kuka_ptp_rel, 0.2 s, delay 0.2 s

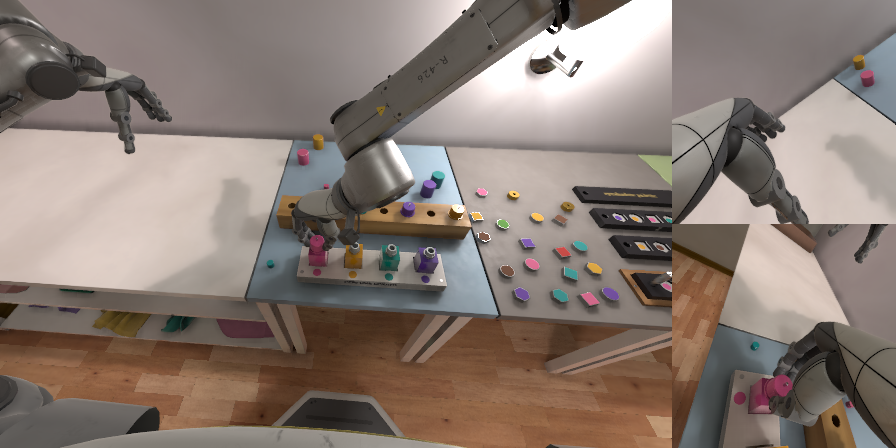R joints 121 32 -117 115 -118 17 -112, 450 72 92, 0 0 -100, 41 91 -1, 21, tips 15 29 134, 25 67 135, 6 67 135, -11 47 60. L joints 35 78 -14 118 68 -82 41, 608 440 235, 0 0 -100, -100 0 0, 104, tips 9 10 133, 25 -112 135, 6 -113 135, -11 -113 131. Torso joints 624. Base. Camera 131 7 538, 64 5 -77, 7 -100 0

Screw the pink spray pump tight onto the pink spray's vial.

R: PTP_REL {A1 -1.15, A2 -5.69, A3 4.07, A4 -1.51, A5 4.73, A6 19.02, A7 19.76}
R: GRIP(6.1)
L: PTP_REL {A1 0.22, A2 -0.10, A3 -0.18, A4 -0.01, A5 -0.08, A6 -0.14, A7 0.06}
